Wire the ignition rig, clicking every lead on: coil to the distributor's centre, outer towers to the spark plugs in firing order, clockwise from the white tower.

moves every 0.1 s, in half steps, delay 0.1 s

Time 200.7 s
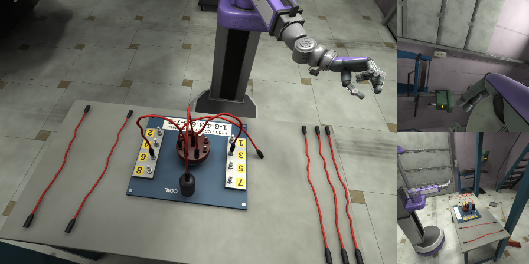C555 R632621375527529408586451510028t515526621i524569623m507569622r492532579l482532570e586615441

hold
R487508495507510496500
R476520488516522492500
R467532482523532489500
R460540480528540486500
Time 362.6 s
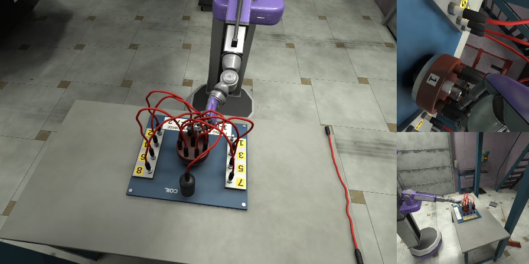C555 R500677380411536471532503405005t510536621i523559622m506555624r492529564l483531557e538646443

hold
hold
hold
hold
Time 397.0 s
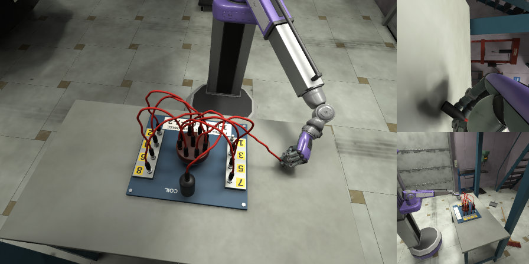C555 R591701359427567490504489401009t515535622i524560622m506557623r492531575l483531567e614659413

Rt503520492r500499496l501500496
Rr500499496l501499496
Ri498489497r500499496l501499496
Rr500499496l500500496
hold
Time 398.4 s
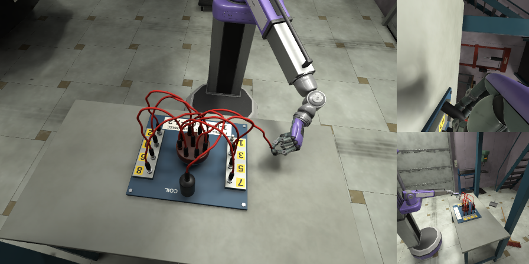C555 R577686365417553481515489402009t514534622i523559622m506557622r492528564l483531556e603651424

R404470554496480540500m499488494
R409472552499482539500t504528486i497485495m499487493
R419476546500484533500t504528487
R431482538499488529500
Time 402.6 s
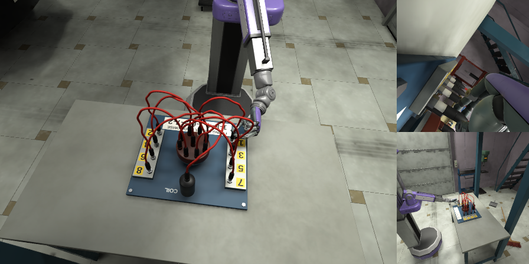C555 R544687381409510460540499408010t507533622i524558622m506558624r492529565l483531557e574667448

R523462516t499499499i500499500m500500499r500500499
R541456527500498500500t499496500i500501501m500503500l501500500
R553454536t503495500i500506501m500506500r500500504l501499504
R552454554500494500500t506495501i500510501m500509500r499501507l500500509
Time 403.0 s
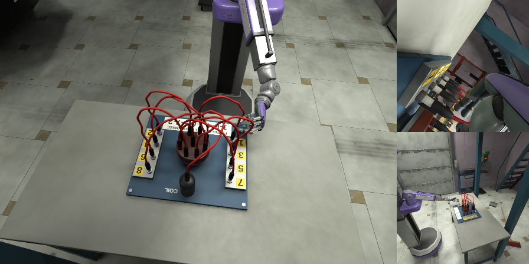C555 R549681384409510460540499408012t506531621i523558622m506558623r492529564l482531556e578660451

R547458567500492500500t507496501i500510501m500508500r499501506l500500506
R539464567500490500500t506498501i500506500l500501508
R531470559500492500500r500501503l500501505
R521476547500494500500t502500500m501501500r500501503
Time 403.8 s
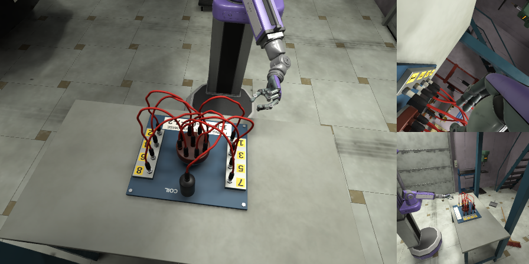C555 R564668404413510451549499413027t515526622i523569623m507569623r492532577l482532568e585648474

Rl500500503
Rl500500501
Rl500500501
R498500501l500500501
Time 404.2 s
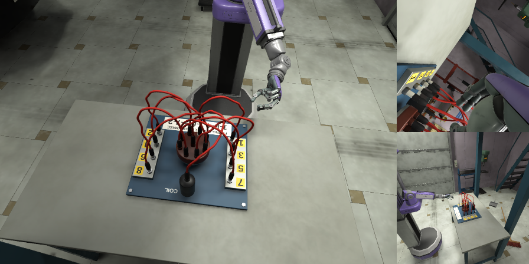C555 R564668404413510451549499413027t515526622i523569623m507569623r492532578l482532570e585648473

hold
hold
hold
hold
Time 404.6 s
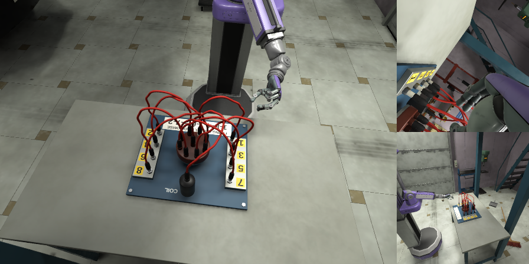C555 R563668404413510451549499413027t515526622i523569623m507569623r492532578l482532570e585648474

done
